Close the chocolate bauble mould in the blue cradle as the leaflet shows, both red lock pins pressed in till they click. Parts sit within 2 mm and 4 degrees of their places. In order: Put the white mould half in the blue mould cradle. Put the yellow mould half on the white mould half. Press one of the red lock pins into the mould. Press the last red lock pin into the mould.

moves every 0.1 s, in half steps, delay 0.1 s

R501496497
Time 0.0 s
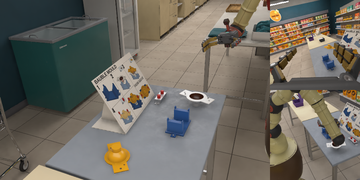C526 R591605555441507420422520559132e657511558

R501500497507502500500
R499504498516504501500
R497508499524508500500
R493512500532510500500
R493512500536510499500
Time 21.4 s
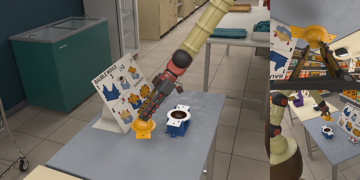C526 R504648490439577483526500403038e616510500

R586464555500522500500
R587472556502522499500
R588486558501524497500
R587500559499524498500
R587514559500524500500
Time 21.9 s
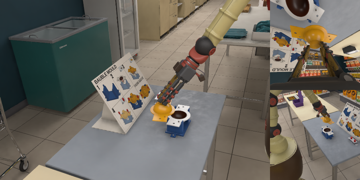C526 R524640503437578495507499400038e633504502

R582520555502522499500
R564526541502516499500
R540528526502510499500
R517518515501506497500
R505504507
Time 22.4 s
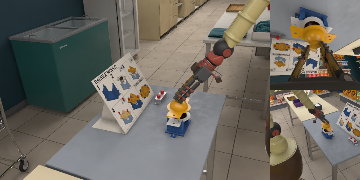C526 R542648515437578506491500400038e649510503

hold
R506496501
hold
hold
hold
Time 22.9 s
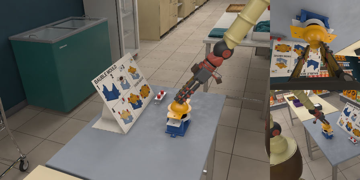C526 R543648516438578506490500400038e649510503

hold
hold
hold
R501496502
hold
hold
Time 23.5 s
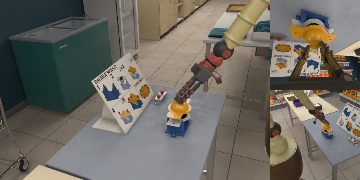C526 R542648516438578506490500400038e649510503

hold
R503510501501500502500
R502524503502502503500
R502526503
R502520503
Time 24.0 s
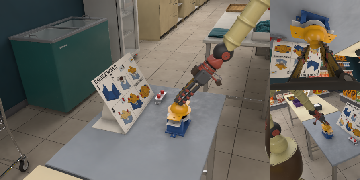C526 R542652516437577507489501401038e648514503

R502516503
R504512502
R503508501
R503508501
R503504501
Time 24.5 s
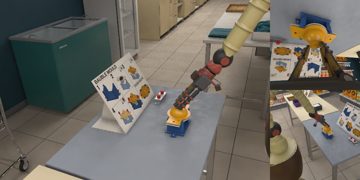C526 R542656516437577507489501401038e645516503

hold
hold
hold
R504498502500500500517
hold
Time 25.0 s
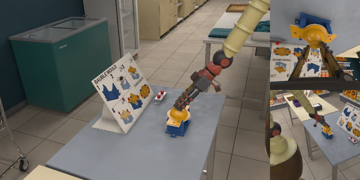C526 R542657516437577507489500401038e644516503

hold
hold
hold
hold
hold
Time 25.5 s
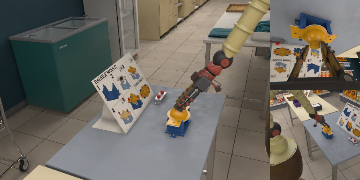C526 R542657516437577507489501401054e644516504

hold
hold
hold
R503472501
R501448504500500500481
R498438521
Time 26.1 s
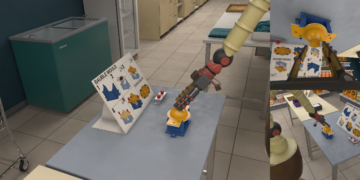C526 R542654516437577507489501401055e645515503

R493446539
R482458566
R475472587500502500500
R475492597
R475508597500502500500
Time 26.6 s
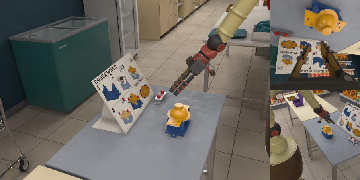C526 R537644535437578507489500401036e640505512

R477522594
R479534590500502500500
R480542587
R477542586503502501500
R478544588
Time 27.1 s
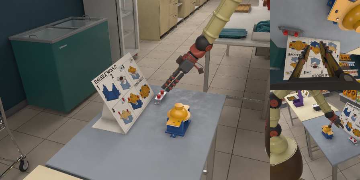C526 R530654559438578507488500401036e626512528

R478542588500502500500
R478542585500502500500
R479542580
R488542557
R493538532
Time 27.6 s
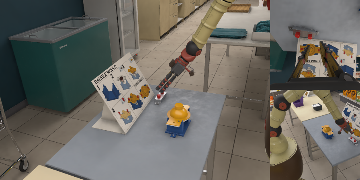C526 R524666579439579507487499401036e618522541

R498520511
R500504500
hold
hold
hold
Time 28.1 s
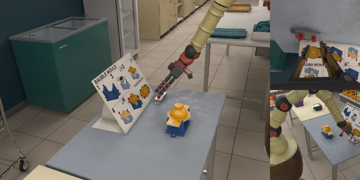C526 R524670582438578508487500401036e616528544

hold
hold
R502496496
hold
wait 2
R496514505499502498500
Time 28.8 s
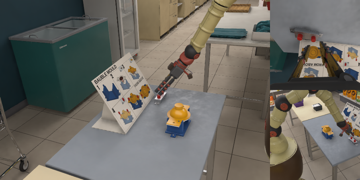C526 R524670581439578508487500401036e616527544

R491528511
R494536509
R498530504
R503518498
hold
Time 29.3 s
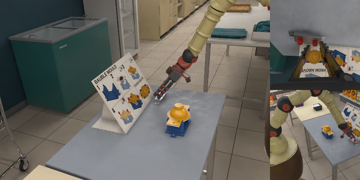C526 R522678583439579508486499401036e612534547

R503498498502500499500
hold
hold
R504498499500500500473
hold
hold
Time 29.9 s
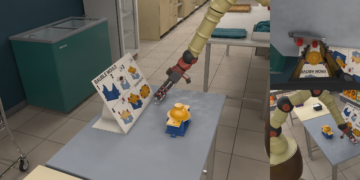C526 R522678583440579508486500401036e612534547

R502498499
hold
hold
hold
hold
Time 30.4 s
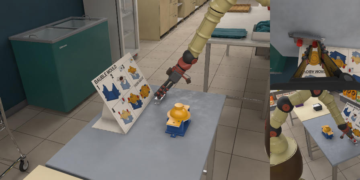C526 R522679583440579508486500401018e612534547

hold
hold
R502494499
R502478499
R503458498
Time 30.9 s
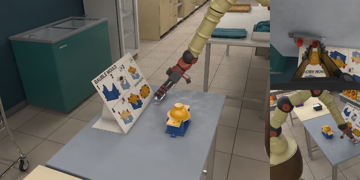C526 R522678583440579508486500401018e612534547

R505448494
R509450489
R515450475
R525452459
R536452436500502500500
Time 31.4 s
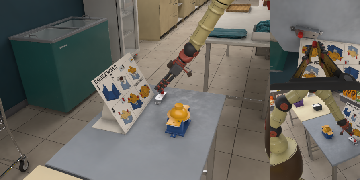C526 R524666581440579508486500401018e617524542

R547454419
R553460411500502500500
R553468408
R552480406
R552490406497502499500
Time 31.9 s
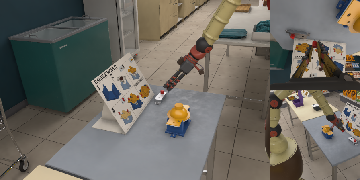C526 R535655560439579510484501401018e629512527

R555500407
R553504410
R543514432499500498500
R527522457
R511518480
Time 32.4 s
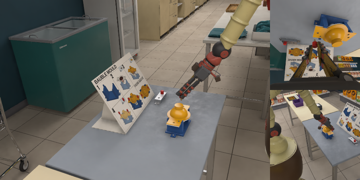C526 R549656535440579511483500402018e641510512

R504506495500500500500
hold
hold
R504502499498500501500
R504512499499500503500
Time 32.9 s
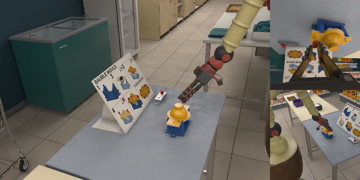C526 R550658534440579511483500402018e641511512

R504514499
R504512499
R503508501
R501508502
R503514501
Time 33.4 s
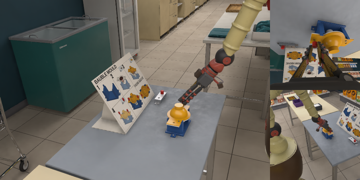C526 R550661534439578511483500402018e638513512

R502520499
R501526497
R504520495
R504514495
R504518495
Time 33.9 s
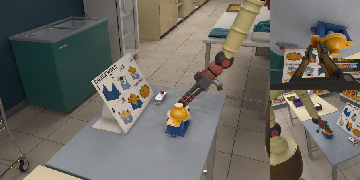C526 R549664534439578511482501402018e636516513

R504520495
hold
R505508497
R505504497
R506500498
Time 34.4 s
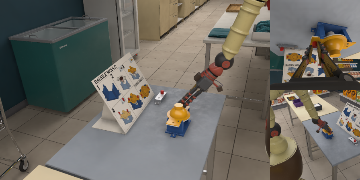C526 R549665534439578511482500402018e636516513

R506496501
R507492503
R507490503
hold
hold
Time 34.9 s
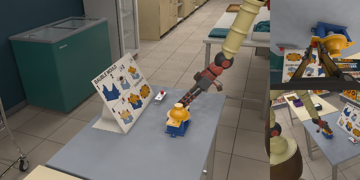C526 R550665534439578511483500402018e636515513

R506494501
hold
R506496501
R504500499
R503502501499500498514
R503502501
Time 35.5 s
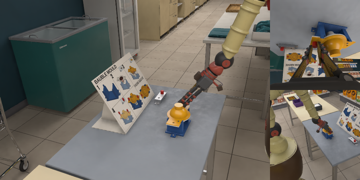C526 R550665534439578511483500402018e636515513

hold
hold
hold
hold
hold
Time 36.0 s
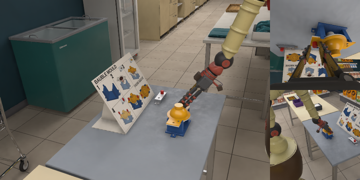C526 R550665534439579510483499402032e636516513

hold
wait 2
R503474501
R501452504500500500504
R494444523e528474502
R488452547e513484515
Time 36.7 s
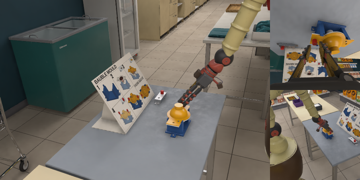C526 R549659535439579510483500401032e641511513

R478468574
R467484590501498502500
R468500598
R468498598501498502500
R471502595501498502500
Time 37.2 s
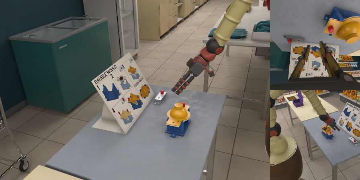C526 R542655556439579509484499401036e633510526

R472512594501498502500
R471524592
R470530591501498502500
R472534590
R472536587
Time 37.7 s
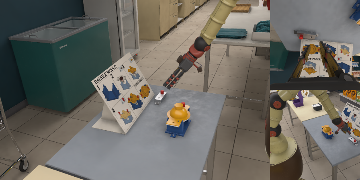C526 R534660579439579507487499401036e625517540

R475540570501500502500
R484540550
R492536527
R499532506503500501500
R502530496
